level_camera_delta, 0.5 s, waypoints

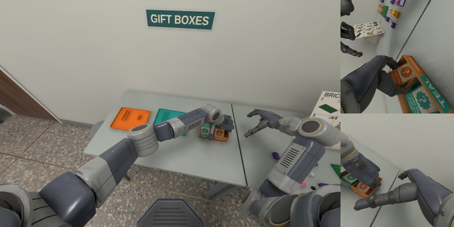R 399 486 348, -16 97 19, 9 -17 98, 96, tips 86 -23 92, 17 105 124, 4 107 126, -10 38 59, -21 38 54. L 290 592 408, 6 89 45, -97 -5 23, 56, tips 15 -11 124, 24 -83 125, 6 -82 125, -10 -43 56, -22 -42 50. Base. Head 0 49. Camera 648, 0 75 66, 100 0 0

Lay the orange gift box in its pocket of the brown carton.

R501500501t500500500i499500500m500500500r500500500l500500500 L500497500500501500506t500502500i500498500m500497500r500502507l501502506 B500501500 E501500
